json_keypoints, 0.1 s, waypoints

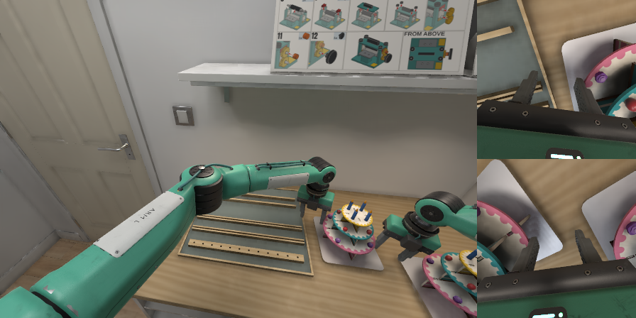R 531 -408 58, 4 10 -99, -39 -91 -11, 58. L 627 -191 59, -5 -9 -99, -39 -91 10, 59. Base. Camera 143 10 615, 82 13 -55, 15 -99 0
{"right": {"points": [525.8, -420.4, 177.0, 546.1, -372.2, 62.2, 515.4, -443.6, 53.4]}, "left": {"points": [632.8, -179.5, 177.9, 611.7, -226.4, 62.5, 642.6, -154.6, 54.5]}, "base": [0.0, 0.0, 0.000]}

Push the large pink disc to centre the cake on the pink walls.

{"right": {"points": [527.3, -416.9, 176.7, 548.2, -367.9, 62.0, 516.5, -440.5, 52.9]}, "left": {"points": [630.9, -183.2, 177.6, 609.8, -231.2, 62.5, 640.8, -157.9, 54.0]}, "base": [0.8, 0.6, 0.000]}
